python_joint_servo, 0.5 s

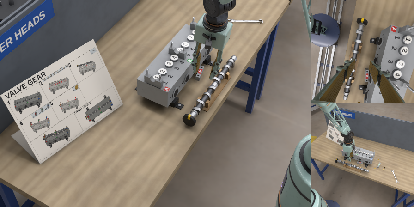R joints 17 24 129 4 23 -115, 589 -161 140, 8 0 -100, 99 9 8, 56. Torso joints 120. Camera 59 1106 1438, 35 -58 -74, -86 -51 0
arm.servo_j([0.295, 0.413, 2.257, 0.066, 0.394, -2.013])
arm.gripper.move(0.056)
torso.move(0.120)

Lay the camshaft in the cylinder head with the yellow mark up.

arm.servo_j([0.327, 0.469, 2.363, 0.112, 0.230, -2.009])
